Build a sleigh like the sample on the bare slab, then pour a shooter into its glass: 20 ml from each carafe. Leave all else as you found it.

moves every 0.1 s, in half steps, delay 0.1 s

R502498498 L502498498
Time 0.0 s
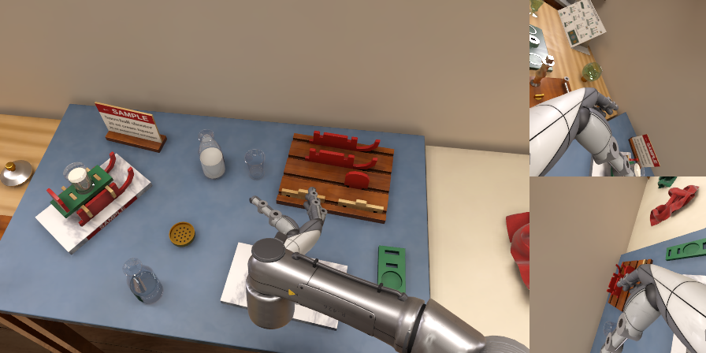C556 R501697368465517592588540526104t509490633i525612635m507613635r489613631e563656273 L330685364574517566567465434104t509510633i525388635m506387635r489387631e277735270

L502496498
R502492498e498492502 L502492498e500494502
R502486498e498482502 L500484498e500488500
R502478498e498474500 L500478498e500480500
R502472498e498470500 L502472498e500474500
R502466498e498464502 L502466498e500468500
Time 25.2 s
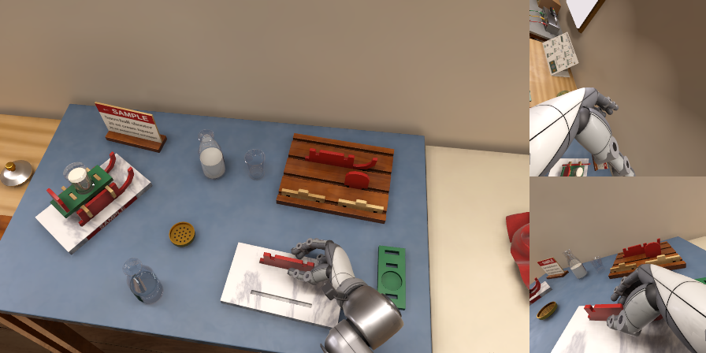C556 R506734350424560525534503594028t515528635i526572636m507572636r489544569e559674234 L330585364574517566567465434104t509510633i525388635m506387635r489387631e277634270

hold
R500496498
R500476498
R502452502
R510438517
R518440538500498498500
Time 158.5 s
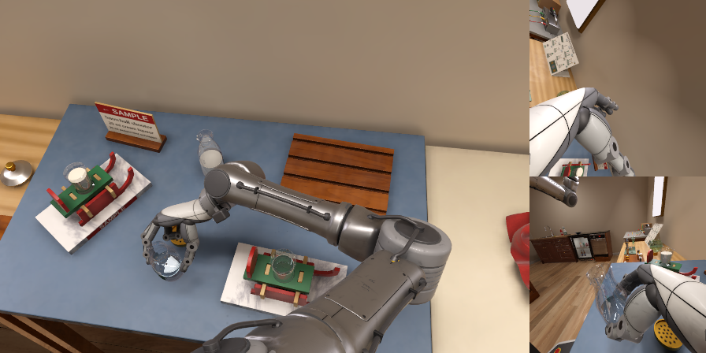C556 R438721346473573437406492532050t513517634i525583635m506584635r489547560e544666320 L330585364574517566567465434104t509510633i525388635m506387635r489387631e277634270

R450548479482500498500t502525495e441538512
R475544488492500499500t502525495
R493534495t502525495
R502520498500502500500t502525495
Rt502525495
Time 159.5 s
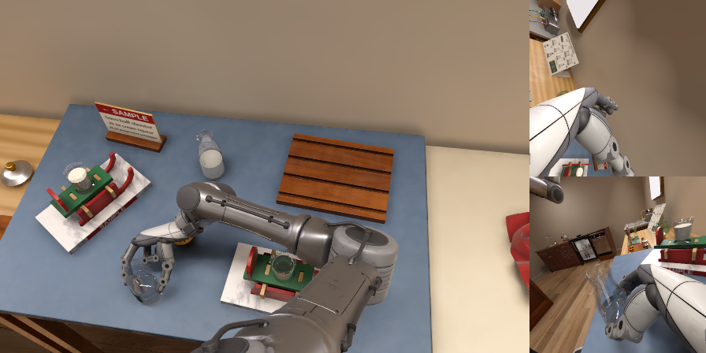C556 R426734341474562426406500534050t513517634i525583635m506584635r489547560e530675322 L330585364574517566567465434104t509510633i525388635m506387635r489387631e277635270

R506500499t502525495
Rt502525495
Rt502525495
Rt502525495
Rt502525495
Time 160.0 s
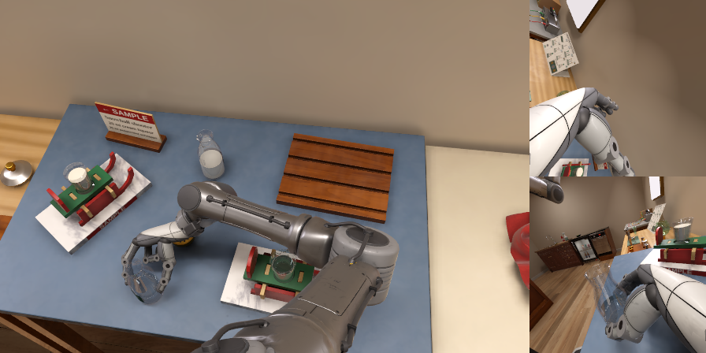C556 R426734341474563426406500534050t513517634i526583635m506584635r489547560e530675322 L330585364574517566567465434104t509510633i525388635m506387635r489387631e277634270

Rt501519497i499490499m500490498
Rt500507500i500497500m500497500
Rt500499500i500501500m500501500
hold
Ri500501500m500501500
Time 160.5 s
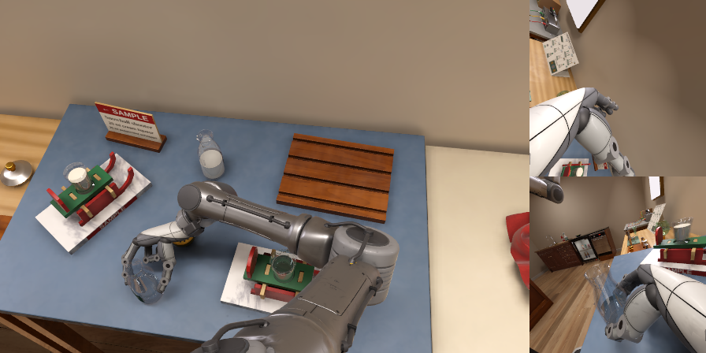C556 R426734341474563426406500534053t513515634i526584636m507585635r489547560e530675322 L330585364574517566567465434104t509510633i525388635m506387635r489387631e277635270

Rt500499500
Rt500498500i500503500m500503500
Rt499494500i499507500m500507500r500499503
Rt499492500i500510500m500510500r500497507
Rt498490500i500511500m500511500r500497507
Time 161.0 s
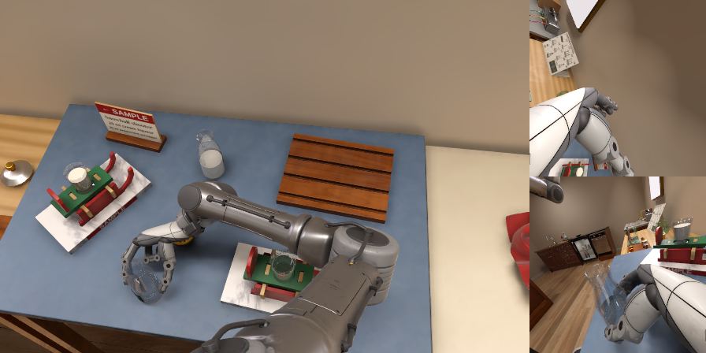C556 R426734341474563426406500534059t512513634i526588636m507588635r489547561e530675322 L330585364574517566567465434104t509510633i525388635m506387635r489387631e277635270

Rt499491500i500509500m500509500r500498507
Rr500499505
hold
hold
R504496502
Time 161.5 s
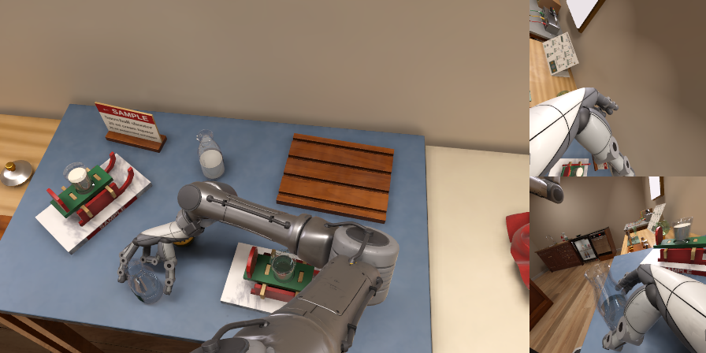C556 R426734341474563426406500534083t510501634i525600636m507601635r489543571e530675322 L330585364574517566567465434104t509510633i525388635m506387635r489387631e277635270

R510482517
R516462537t500501500
R521440554
R524424564
R524412562
